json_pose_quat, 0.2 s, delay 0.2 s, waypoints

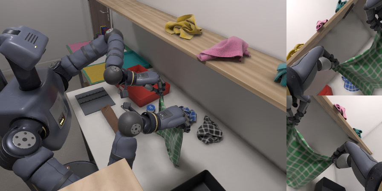R 598 -167 1091, 54 14 -83, 75 37 55, 0, tips 16 47 122, 18 57 126, 4 51 124, -13 48 121, -27 50 109. L 555 21 1099, 54 14 -83, -83 -5 -55, 0, tips 13 -42 125, 24 -46 124, 6 -51 126, -10 -43 56, -22 -42 51. Base. Camera 423 -610 1588, 7 78 -62, 100 -8 1
{"right": {"position": [0.598, -0.167, 1.091], "rotation": [0.197, 0.518, 0.804, 0.214], "gripper": 0.000, "thumb": [0.016, 0.047, 0.122], "index": [0.018, 0.057, 0.126], "middle": [0.004, 0.051, 0.124], "ring": [-0.013, 0.048, 0.121], "little": [-0.027, 0.050, 0.109]}, "left": {"position": [0.555, 0.021, 1.099], "rotation": [0.246, -0.706, 0.645, -0.160], "gripper": 0.000, "thumb": [0.013, -0.042, 0.125], "index": [0.024, -0.046, 0.124], "middle": [0.006, -0.051, 0.126], "ring": [-0.010, -0.043, 0.056], "little": [-0.022, -0.042, 0.051]}, "base": [0.000, 0.000, 0.000]}

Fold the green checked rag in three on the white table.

{"right": {"position": [0.589, -0.147, 1.101], "rotation": [0.197, 0.518, 0.804, 0.215], "thumb": [0.019, 0.072, 0.108], "index": [0.020, 0.036, 0.117], "middle": [0.004, 0.045, 0.121], "ring": [-0.013, 0.049, 0.122], "little": [-0.027, 0.051, 0.109]}, "left": {"position": [0.548, 0.045, 1.102], "rotation": [0.245, -0.706, 0.644, -0.161], "thumb": [0.020, -0.082, 0.106], "index": [0.017, -0.030, 0.116], "middle": [0.004, -0.032, 0.114], "ring": [-0.011, -0.043, 0.056], "little": [-0.021, -0.042, 0.050]}}
